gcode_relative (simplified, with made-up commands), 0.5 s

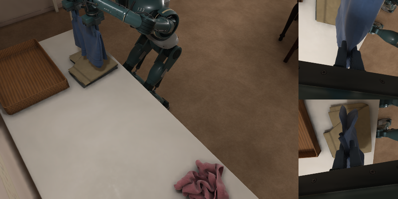R 483 -87 1080, 1 0 -100, -99 -13 -1, 8. L 463 101 1077, -1 -1 -100, -99 -13 1, 8. Base. Camera 948 1175 1886, -41 -49 -77, -79 62 2

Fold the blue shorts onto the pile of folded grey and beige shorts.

T1 G91 G1 X0.0 Y0.0 Z0.0 A0.0 B0.0 C0.0 S4.0
T2 G91 G1 X0.0 Y0.0 Z0.0 A0.0 B0.0 C0.0 S4.6
